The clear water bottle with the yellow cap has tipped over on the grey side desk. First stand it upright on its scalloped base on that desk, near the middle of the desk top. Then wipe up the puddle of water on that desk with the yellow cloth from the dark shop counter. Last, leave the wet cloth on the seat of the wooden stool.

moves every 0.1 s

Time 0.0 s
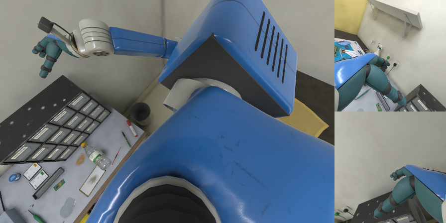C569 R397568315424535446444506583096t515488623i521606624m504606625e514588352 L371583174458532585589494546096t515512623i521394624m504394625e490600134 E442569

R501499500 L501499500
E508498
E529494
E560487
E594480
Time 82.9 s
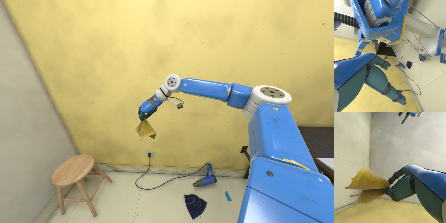C527 R469571370466585540421497439000t518543621i521561624m504541623e576536331 L388570228493587550401500486095t515508624i521398626m504399626e392569141 E468527

E500541
E500572
E499592
E499590
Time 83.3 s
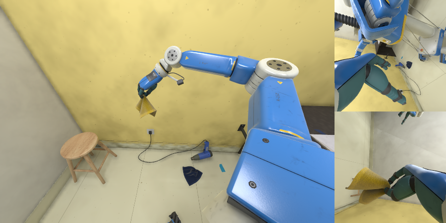C537 R469567371465585540421497439000t518543621i521561624m504541623e576532332 L388566229493587550401500486095t515508624i521398626m504399626e392565142 E468537

E499565
hold
hold
hold
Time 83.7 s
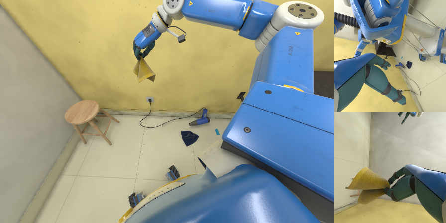C553 R468561373465585540421497438000t518543621i521561624m504541623e575525336 L388559231493587550401500486095t515508624i521398626m504399626e393559144 E467552

hold
hold
hold
hold
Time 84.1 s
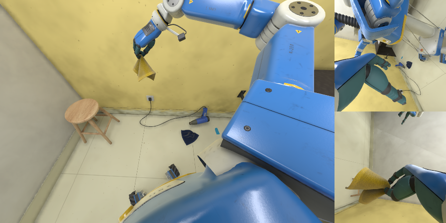C553 R468561374465585540421497438000t518543621i521561624m504541623e575525336 L388559231493587550401500485095t515508624i521398626m504399626e393559144 E467553

B504500503
B511501510
B520501518
B530502527
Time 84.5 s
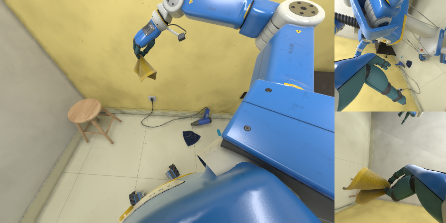C553 R468560374465585540421496438000t518543621i521561624m504541623e574525336 L388559231492586550401500485095t515508624i521398626m504399626e392559145 E467553

B539502534
B548503542
B554503548
B561505553
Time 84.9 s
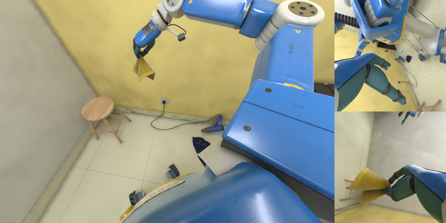C553 R468561374465585540421496438000t518543621i521561624m504541623e574525336 L388559231492587550401500485095t515508624i521398626m504399626e392558144 E467553

B566505558
B569506561
B572506564
B575507566
